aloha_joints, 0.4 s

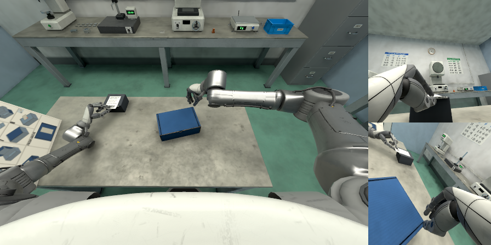R joints 59 46 -74 114 41 -56 49, 620 -50 148, 0 0 -100, 77 64 0, 11, tips 16 37 134, 26 64 136, 7 64 135, -11 43 72. L joints 12 56 -44 66 38 51 52, 635 481 83, 65 -65 -39, -62 -15 -77, 0, tips 17 -40 134, 18 -57 136, 7 -47 81, -11 -43 72. Torso joints 790. Base. Head 0 56. Camera 126 2 676, 56 0 -83, 0 -100 0
[0.207, 0.985, -0.766, 1.155, 0.669, 0.884, 0.915, 0.00, 0.017, -0.040, 0.134, 0.018, -0.057, 0.136, 0.007, -0.047, 0.081, -0.011, -0.043, 0.072, 1.037, 0.809, -1.295, 1.990, 0.715, -0.985, 0.864, 0.10, 0.016, 0.037, 0.134, 0.026, 0.064, 0.136, 0.007, 0.064, 0.135, -0.011, 0.043, 0.072, 0.790, 0.000, 0.000, 0.000, 0.001, 0.978]

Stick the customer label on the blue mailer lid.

[0.207, 0.985, -0.766, 1.155, 0.669, 0.883, 0.915, 0.00, 0.018, -0.053, 0.130, 0.021, -0.041, 0.129, 0.007, -0.047, 0.077, -0.011, -0.043, 0.069, 1.037, 0.809, -1.295, 1.990, 0.715, -0.985, 0.864, 0.10, 0.016, 0.036, 0.134, 0.026, 0.064, 0.136, 0.007, 0.064, 0.135, -0.011, 0.043, 0.072, 0.790, 0.000, 0.000, 0.000, 0.000, 0.977]
